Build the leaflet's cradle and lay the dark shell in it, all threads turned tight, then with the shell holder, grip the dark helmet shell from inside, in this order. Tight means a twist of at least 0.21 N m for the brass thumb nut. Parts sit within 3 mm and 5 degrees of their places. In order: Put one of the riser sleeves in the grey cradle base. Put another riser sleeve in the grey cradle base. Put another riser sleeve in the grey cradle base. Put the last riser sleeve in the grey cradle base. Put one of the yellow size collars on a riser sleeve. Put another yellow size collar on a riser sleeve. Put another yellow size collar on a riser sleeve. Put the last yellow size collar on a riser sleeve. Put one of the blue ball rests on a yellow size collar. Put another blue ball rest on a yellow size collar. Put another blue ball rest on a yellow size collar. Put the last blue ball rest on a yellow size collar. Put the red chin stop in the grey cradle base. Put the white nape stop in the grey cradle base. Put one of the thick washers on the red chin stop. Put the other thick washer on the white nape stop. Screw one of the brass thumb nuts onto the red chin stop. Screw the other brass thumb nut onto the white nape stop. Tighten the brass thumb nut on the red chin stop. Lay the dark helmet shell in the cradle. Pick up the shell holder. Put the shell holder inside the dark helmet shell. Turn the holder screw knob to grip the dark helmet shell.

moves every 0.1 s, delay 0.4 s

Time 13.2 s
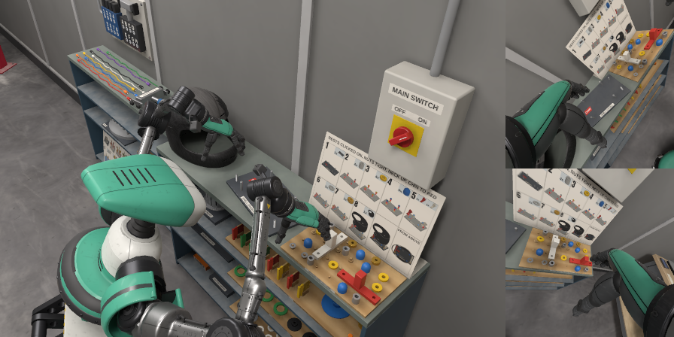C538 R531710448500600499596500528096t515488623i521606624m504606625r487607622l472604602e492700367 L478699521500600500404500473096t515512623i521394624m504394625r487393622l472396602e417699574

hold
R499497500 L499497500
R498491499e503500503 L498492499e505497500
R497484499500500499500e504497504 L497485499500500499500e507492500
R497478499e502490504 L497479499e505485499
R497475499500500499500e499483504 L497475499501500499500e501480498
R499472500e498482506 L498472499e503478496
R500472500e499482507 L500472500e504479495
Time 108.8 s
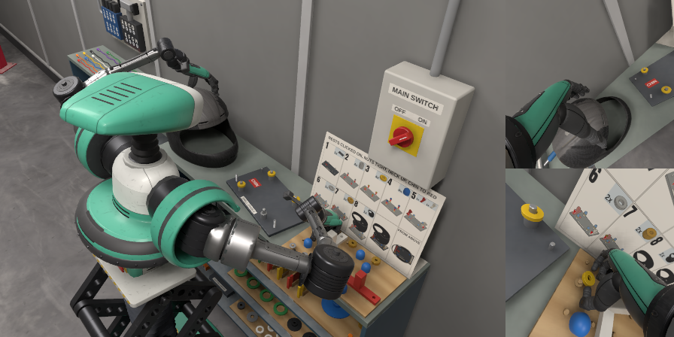C538 R557771505500600499574500567021t516521606i517572607m506544574r490540566l478539559e542695407 L456694600499600500414499449096t515512623i521394624m504394625r487393622l472396602e358671563

Rt501505500i500496501
hold
Ri500496501
Ri500496501
Rt500502501i500496501
Rt500500501i500501501
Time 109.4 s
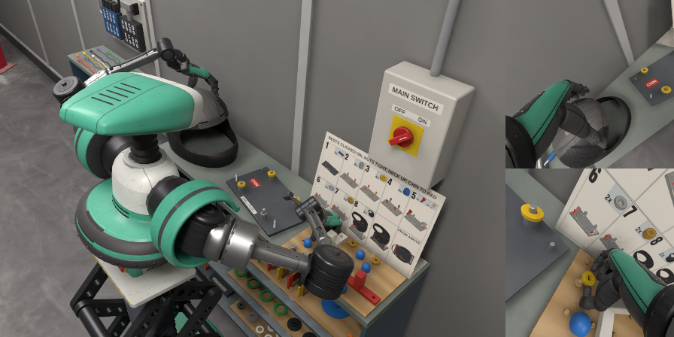C538 R558771505500600500574500567018t517524606i517570607m506544574r490540566l478539559e542695407 L456694600499600500414499449096t515512623i521394624m504394625r487393622l472396602e358671563

Rt500500499i500499500m500500499r500501499
Rt500502499i500498499m500500497r500500497l501500497
R500498499
R499492498t500503500i500496500m500500497r500500497
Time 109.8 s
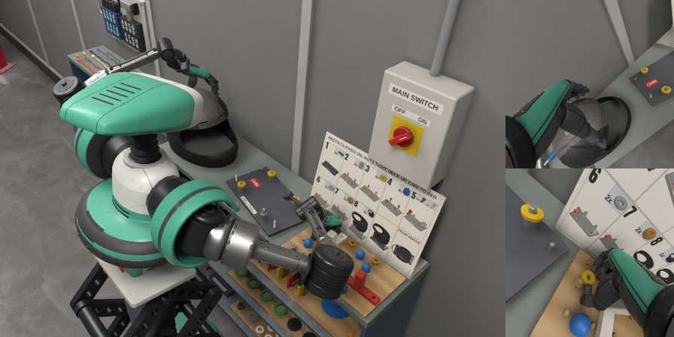C538 R558770506500600500574500567014t517526606i517566607m506544574r490540566l478539559e542695407 L456694600499600500414499449096t515512623i521394624m504394625r487393622l472396602e358671563

R500483499m500500497r500500497l500500498
R499477500t500501500i500498500m500500497l500501498e503488497
R494471503500496500500m500500497r500501498
R487467505500492500500
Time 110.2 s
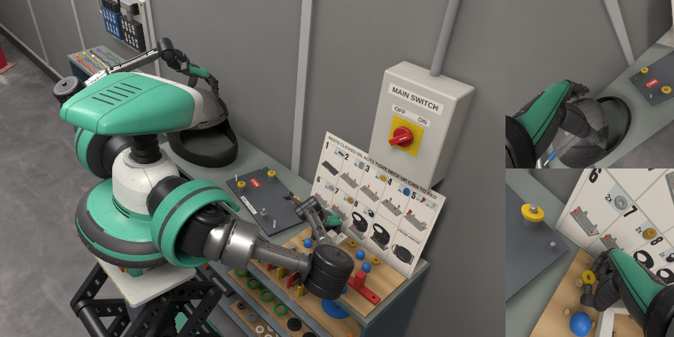C538 R557769505500600499574501567013t517527606i517566607m507544571r490540563l479539556e542694407 L456694600499600500414499449096t515512623i521394624m504394625r487393622l472396602e358671563

R472472511500487500500
R458482516500484500500
R450492519500483500500
R448497520500482500500e502502520
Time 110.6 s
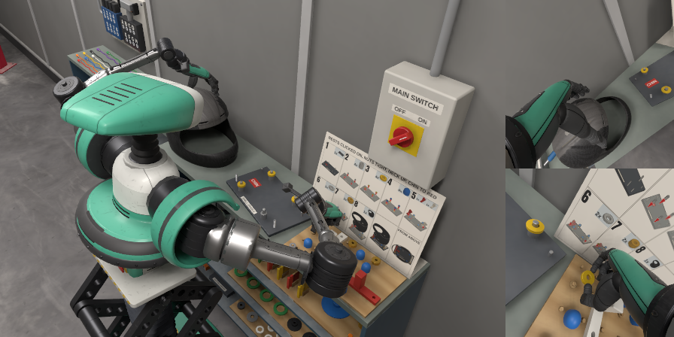C538 R555758506500600499570500571013t517527606i517566608m507544568r490541560l479540555e543689405 L456694600499600500414499449096t515512623i521394624m504394625r487393622l472396602e358671563

R448500519500482501500e502502522
R449500519500483501500e501503524
R453501517500484500500
R458503515500486500500
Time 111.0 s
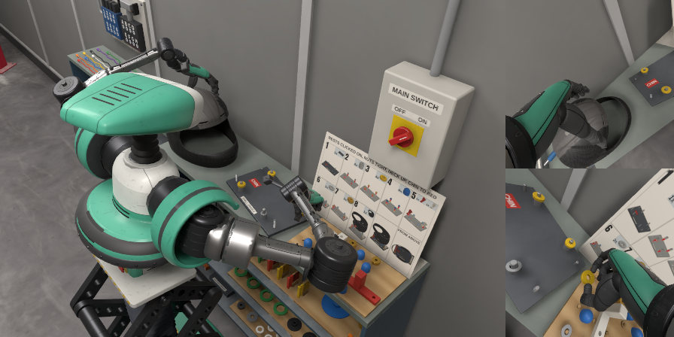C538 R536753513501600499551500586013t517527606i517566608m507544567r490541560l479540554e544690410 L456694600499600500414499449096t515512623i521394624m504394625r487393622l472396602e358671563

R468507511500489500500
R479508508500492501500
R490506504500495501500
hold
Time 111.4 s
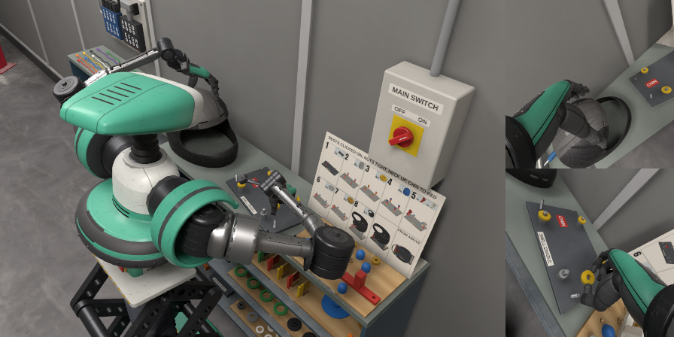C538 R516754520501600499530500595013t517527606i517566608m507544567r490541560l479540554e544692420 L456694600499600500414499449096t515512623i521394624m504394625r487393622l472396602e358671563

R499500500
hold
hold
hold
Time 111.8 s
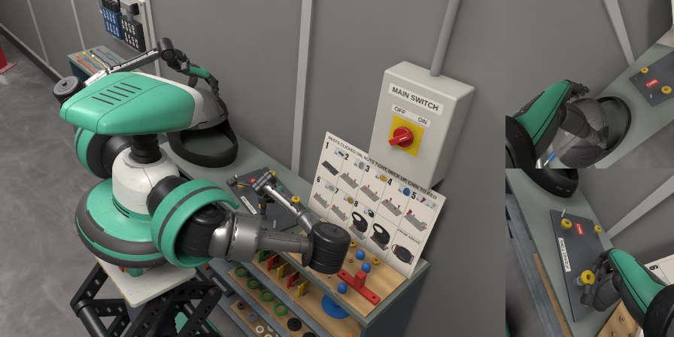C538 R511756522500600499523501597013t517527606i517566608m507544567r490541560l479540554e543693423 L456694600499600500414499449096t515512623i521394624m504394625r487393622l472396602e358671563

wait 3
R502503500
R503507500
R503508500
R501506500
R500505500
R500505500
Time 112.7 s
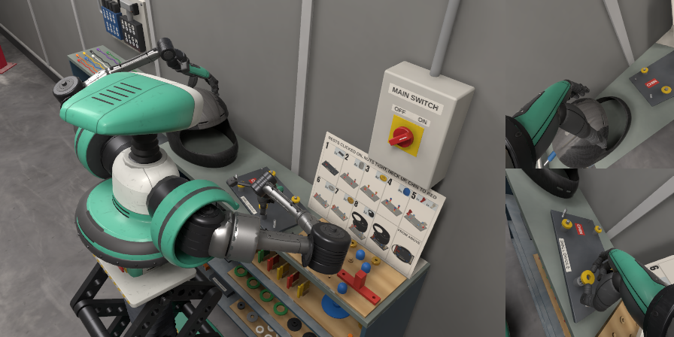C538 R511757522500600499523501597013t517527606i517566608m507544567r490541560l479540554e543694423 L456694600499600500414499449096t515512623i521394624m504394625r487393622l472396602e358671563

hold
R500501500t501502499i501497499m500500501
hold
hold
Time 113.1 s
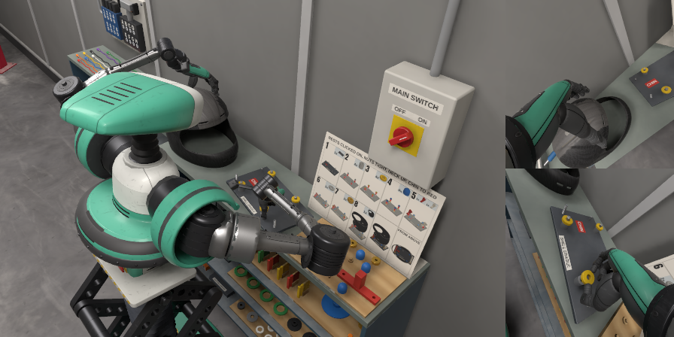C538 R511760522500600499523501597013t517527606i517566607m507544567r490541560l479540554e543695423 L456694600499600500414499449096t515512623i521394624m504394625r487393622l472396602e358671563

R499503500t500502499
R499506500
R499507500
R500506500
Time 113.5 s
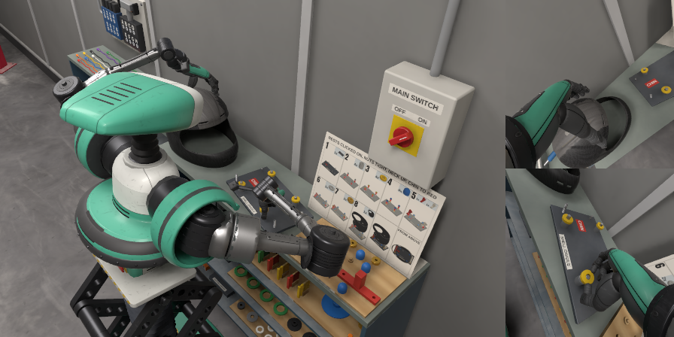C538 R511761522500600499523501597012t517527606i518565607m507544568r490541560l479540554e543695423 L456694600499600500414499449096t515512623i521394624m504394625r487393622l472396602e358671563

R500504500
Rm500500499
hold
hold
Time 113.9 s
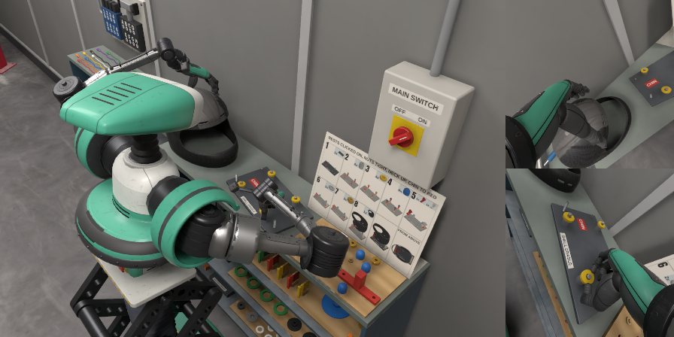C538 R511763522500600499523501597012t517528607i518565607m507544568r490541560l479540554e543697423 L456694600499600500414499449096t515512623i521394624m504394625r487393622l472396602e358671563

Rt500501500i500499500
Rt500499500i500499500m500500501
Ri500501500
Rt500498500i500502500
Rt500497500i500503500
Rt500497501i500503500
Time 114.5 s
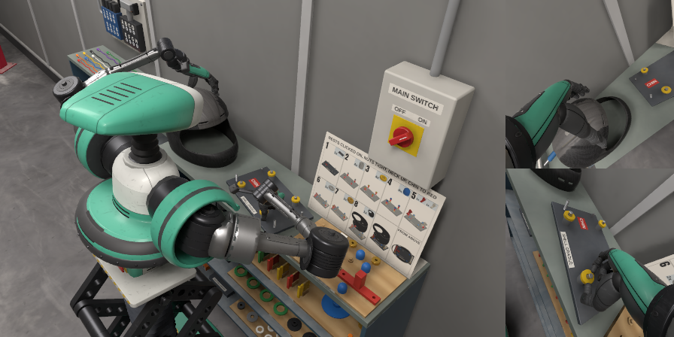C538 R511763522500600499523501597012t517528606i518566607m507544567r490541560l479540554e542697423 L456694600499600500414499449096t515512623i521394624m504394625r487393622l472396602e358671563

Rt499496500i499505500m500500502r500500502l500500502
Rm500500504r500500503
Rm500500504r500501503l500500503
Rt500499500m500500503r500500502
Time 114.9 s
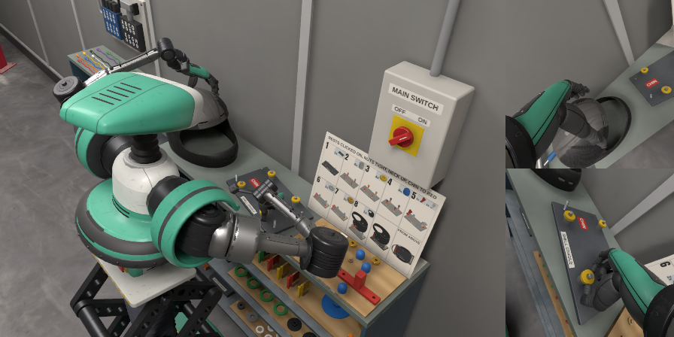C538 R511764522500600499523501597016t517525606i518568608m507544568r490541560l479540554e542697423 L456694600499600500414499449096t515512623i521394624m504394625r487393622l472396602e358671563

R500494500m500500502r500500502l500500502e502494501
R500485500
R500483500r500500502l500499501
R499490500r500499501
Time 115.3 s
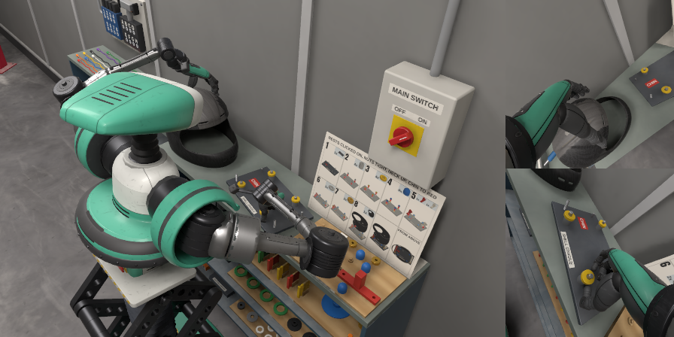C538 R511764522500600499523501597021t516522606i517572608m507544572r490541563l478540557e542697423 L456694600499600500414499449096t515512623i521394624m504394625r487393622l472396602e358671563

Rm500500501
Rl501500501
hold
Rt500500501i500501502
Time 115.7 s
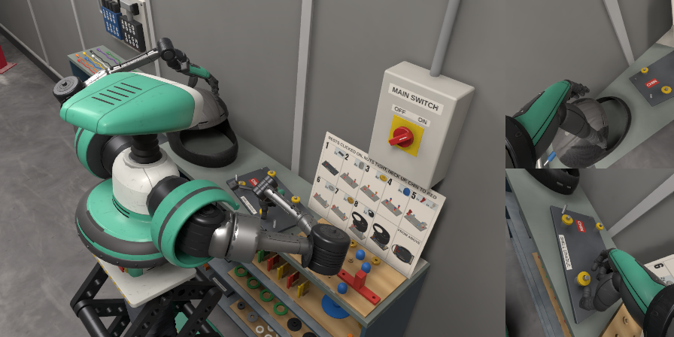C538 R511759522500600499523501597022t516521607i517572608m507544574r491541565l478540559e543694423 L456694600499600500414499449096t515512623i521394624m504394625r487393622l472396602e358671563

Rt501495508i500508510m499501511
Rt501484516i501520517m498509532
Rt502473515i504528513m499537546
Rt499473508i506523505m501559537
Rt499484501i506511500m502545517
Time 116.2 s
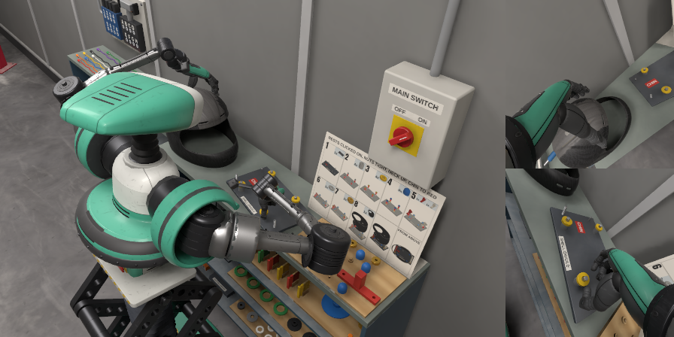C538 R511759522500600499523501597024t517520609i517575612m506544577r491540566l479539560e543694423 L456694600499600500414499449096t515512623i521394624m504394625r487393622l472396602e358671563

Rt497493499i504504500m501527502
Rt498497499m500511500
Rm500507500
hold
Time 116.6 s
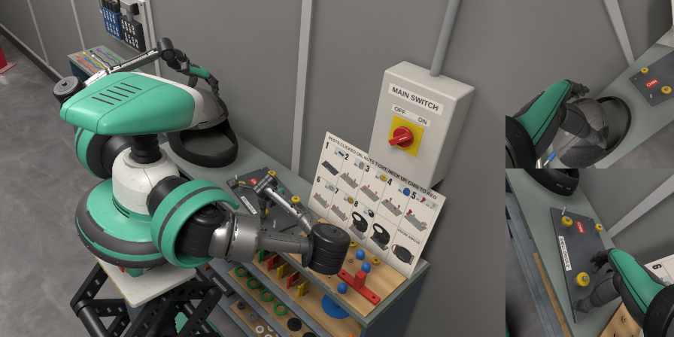C538 R511759522500600499523501597094t517491624i522605624m506595626r491540566l479539560e543694423 L456694600499600500414499449096t515512623i521394624m504394625r487393622l472396602e358671563

hold
R506492495500503500500t500510502i500496501m500496500
R513484489500507500500t500515501i500490500m500490500
R522484480500510500500t500516501i500490500m500488500
R529490472500512500500t500511500i500493499m500488500
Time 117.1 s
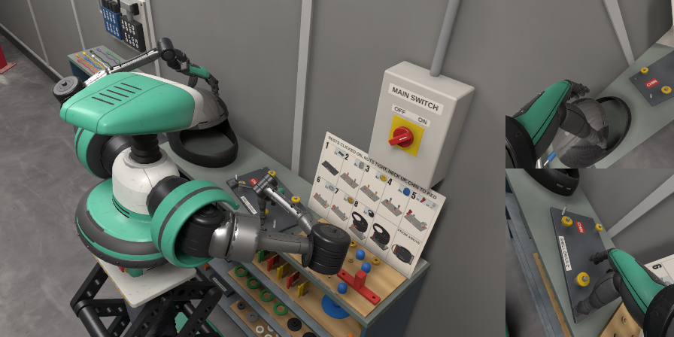C538 R511759522500600499523501597096t515488623i524604625m506606625r491540566l479539560e543694423 L456694600499600500414499449096t515512623i521394624m504394625r487393622l472396602e358671563

R535495467500514500500t500512500i500492499m500488500e499490463
R537498466500514500500t500513500i500489500m500488500e497490463
R537499466500514500500t500512500i500488500m500488500e494492464
R537501467499514500500t500510500i500488500m500488500e493492467
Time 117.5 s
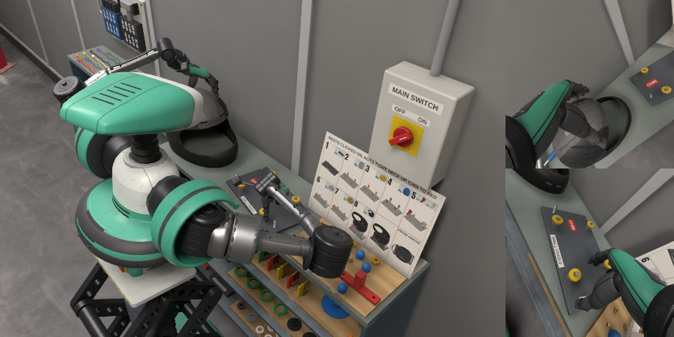C538 R518754517500600500533500594075t515503624i524593626m506595625r491540566l479539560e544691414 L456694600499600500414499449096t515512623i521394624m504394625r487393622l472396602e358671563

R533502470499513500500t500502500i500490500m500490500
R528504474500511500500t500502500i500495500m500495500
R521506481500509499500t500499500i500499500m500499500
R514507487500506499500t500506499i500498499m500498499r500500499l500500498
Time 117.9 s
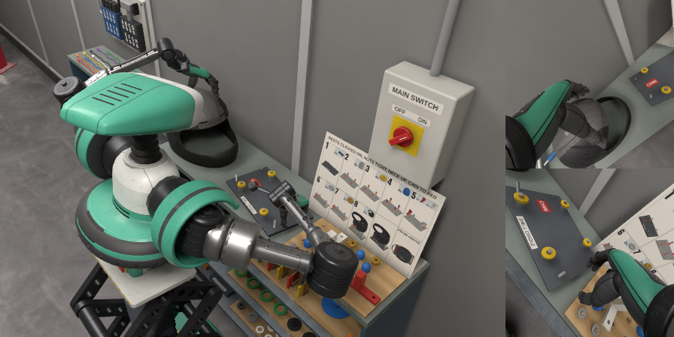C538 R533753503500600500551500586048t515517624i524580625m506580625r491540566l479539560e542687398 L456694600499600500414499449096t515512623i521394624m504394625r487393622l472396602e358671563

R507505494499503500500t500499500i500499500m500499500r499500500l500499500
Rt500503500i500497500m500498500l500500499
R500500500t500499500i500500501m500500501r500500501l500500501
Rt500504500i500499500m500499500r500501500
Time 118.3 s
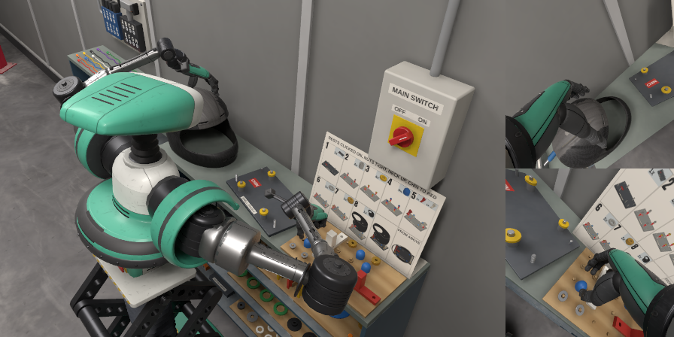C538 R544755493500600500564500577038t515520624i524574625m506573625r491540566l479539560e539686391 L456694600499600500414499449096t515512623i521394624m504394625r487393622l472396602e358671563

Rt500499500i500501500m501500500
Rt500499500
hold
Rr500500501
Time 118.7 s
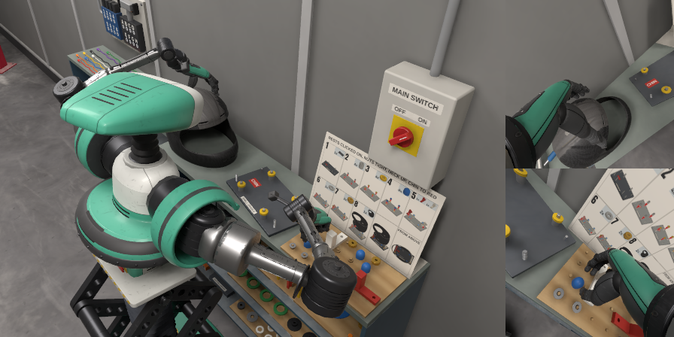C538 R545756492500600499565501576034t515523624i524572625m507572625r490540566l479539560e539686391 L456694600499600500414499449096t515512623i521394624m504394625r487393622l472396602e358671563

Rm499500500
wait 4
R500505500501501500500
R500511500
R500514500
R500513500
R499512500
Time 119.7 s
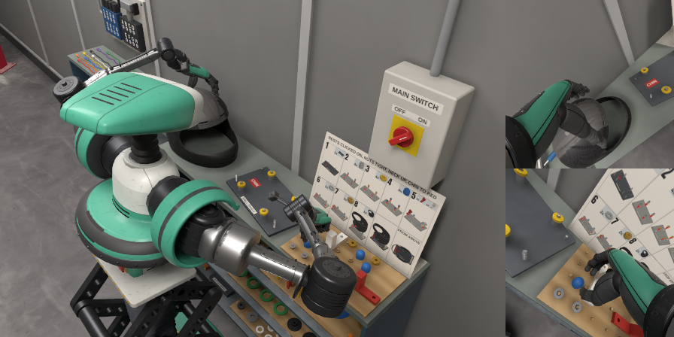C538 R545756492500600499565500576035t515522624i524572625m506572625r490540566l479539560e539686391 L456694600499600500414499449096t515512623i521394624m504394625r487393622l472396602e358671563

R500511500
R500510500
R500508500
R500504500
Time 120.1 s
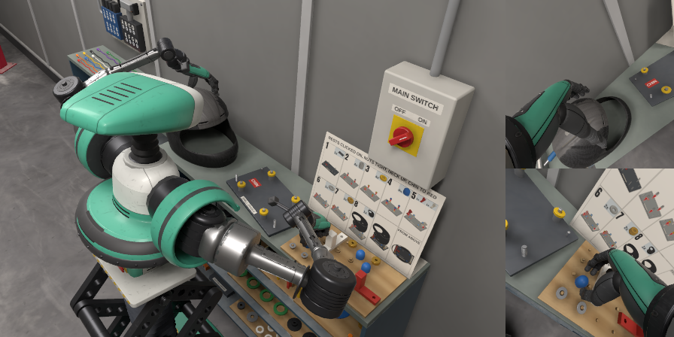C538 R545762492500600500565500576035t515521624i524572625m506572625r490540566l479539560e539689392 L456694600499600500414499449096t515512623i521394624m504394625r487393622l472396602e358671563

hold
hold
Rt500503500i500497500m500497500
Rt500505500i500495500m500495500
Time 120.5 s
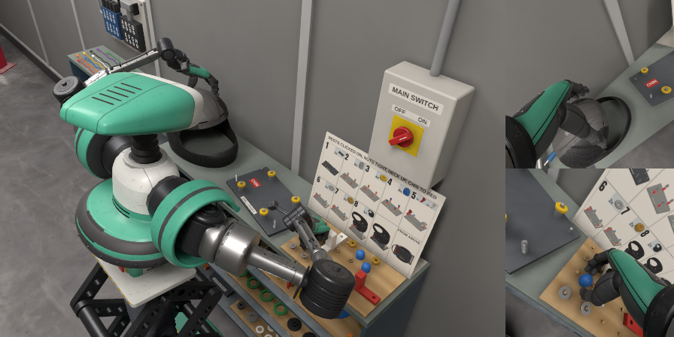C538 R545765492500600500565500576035t515521624i524572625m506572625r490540566l479539560e539690393 L456694600499600500414499449096t515512623i521394624m504394625r487393622l472396602e358671563

Ri500495500m500495500
Rt500504500i500495500m500495500
Rt500504500i500495500m500495500
Rt500504500i500495500m500495500
Rt500499500i500499500m500495500
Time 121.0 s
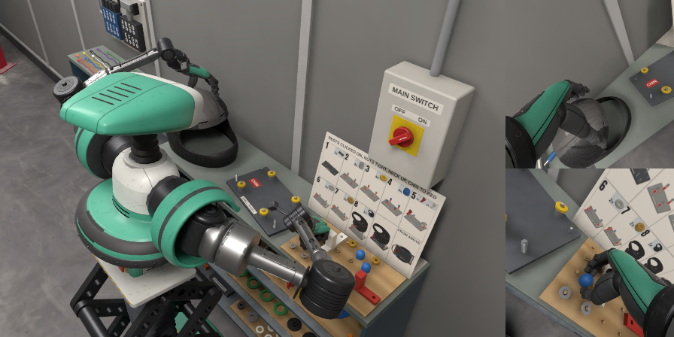C538 R545765492500600500565500576027t515525624i524568625m506567625r490540566l479539560e539690393 L456694600499600500414499449096t515512623i521394624m504394625r487393622l472396602e358671563

Rt501504499i499497499m500499499
Rt501512497i499494498m500496498r500500498l500500498
Rt502519495i499491498m500494497r500500497
Rt501515496i499493498m500495498l501500497
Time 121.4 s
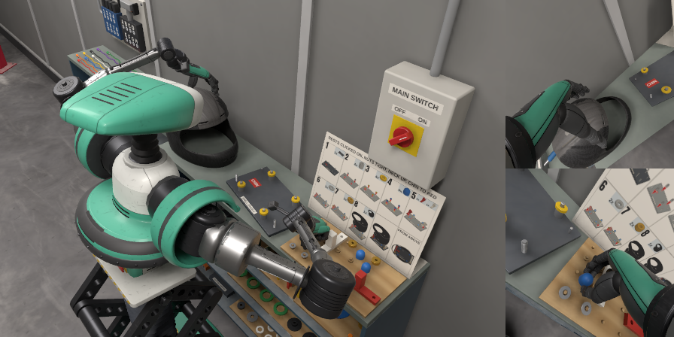C538 R545765492500600500565500576022t515526625i524565626m506563626r490540566l479539560e539690393 L456694600499600500414499449096t515512623i521394624m504394625r487393622l472396602e358671563

R499495500i499492498m500494498r500500497
R499490500i498491497r500500497l501501497
R500484501500499500500t502514496r500500497
R499479503500497500500r500500497l500500498
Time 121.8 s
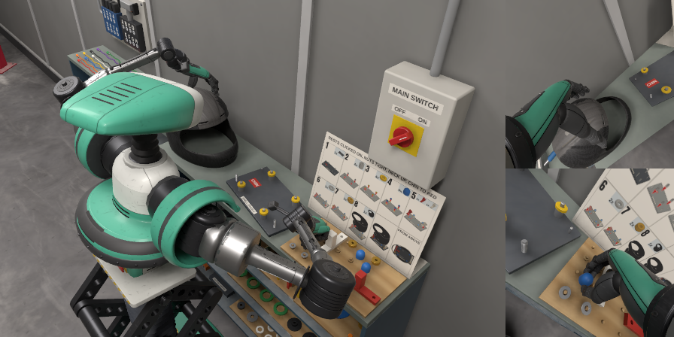C538 R545765492500600500565500576020t515528624i524565626m506562625r490540564l479539558e539690393 L456694600499600500414499449096t515512623i521394624m504394625r487393622l472396602e358671563

R497473509500496500500t502515496r500500497l500500498e504489504
R494469518500494500500l500500498
R490473532500492500500m500494497r500501497l500501498
R486481544500492500500t502516495l500501498
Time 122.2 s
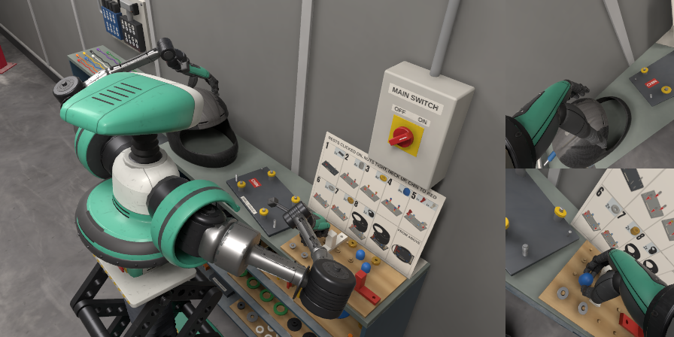C538 R545759493500600500564500577020t515528624i524564625m506562625r490540560l479540555e539688392 L456694600499600500414499449096t515512623i521394624m504394625r487393622l472396602e358671563

R483490551500492500500t502517495i499491497
R483496553500491500500r500501499l500501499e508504551
R483498553500491500500t502517495i498490497m500493497
R483499552500491500500t502518495i498489497r499502499
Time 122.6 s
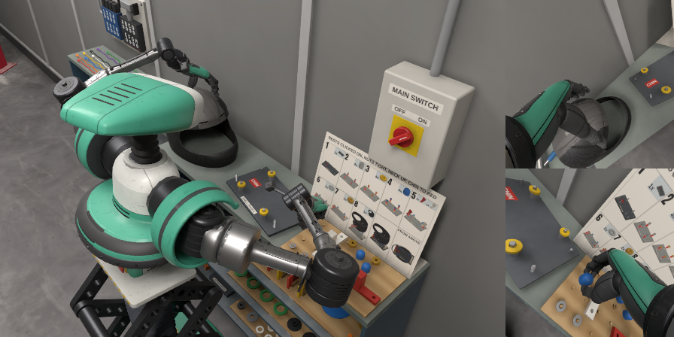C538 R541749505500600500556500583020t515528624i524564625m506562625r490541557l478541552e543686401 L456694600499600500414499449096t515512623i521394624m504394625r487393622l472396602e358671563

R483499552501492500500
R483500552501492499500
R483500553501491499500e489501549
R483500553501491500500e486499549
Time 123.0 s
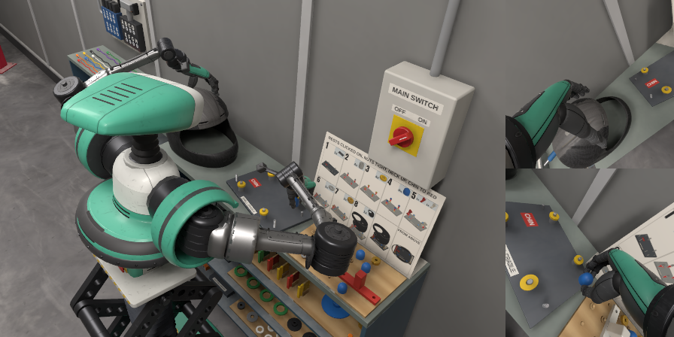C538 R534748527500600499545501589020t515528624i524564625m507562625r490542556l478542551e545688423 L456694600499600500414499449096t515512623i521394624m504394625r487393622l472396602e358671563

R483499552501491500500e482500548
R483501551501492500500e478502546
R485501548501493499500e476502542
R487504541501493499500e476503537
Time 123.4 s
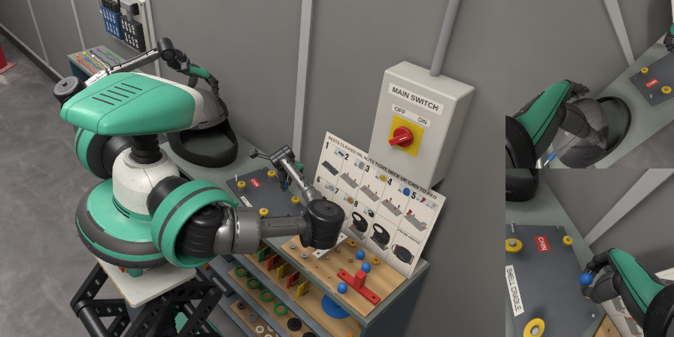C538 R527748549500600499533501594019t515528624i524564625m507562625r490543556l478542551e540689444 L456694600499600500414499449096t515512623i521394624m504394625r487393622l472396602e358671563

R491507531501494500500
R494508521501496500500
R498506510
hold
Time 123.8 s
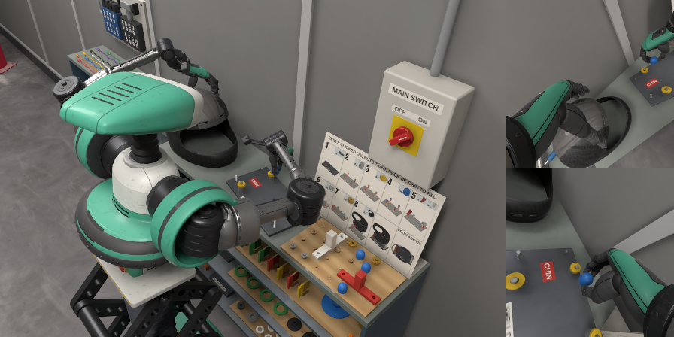C538 R520749568500600499523501597019t515528624i524564625m507562625r490543556l478542551e531690462 L456694600499600500414499449096t515512623i521394624m504394625r487393622l472396602e358671563

R501500500
hold
hold
hold
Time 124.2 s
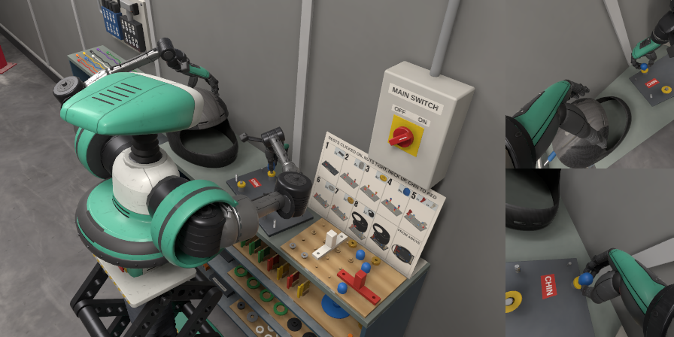C538 R518751574500600499519501598019t515528624i524564625m507562625r490543556l478542551e526691467 L456694600499600500414499449096t515512623i521394624m504394625r487393622l472396602e358671563

hold
hold
Rt503519494
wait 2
R500504499
R500507498
R500507498
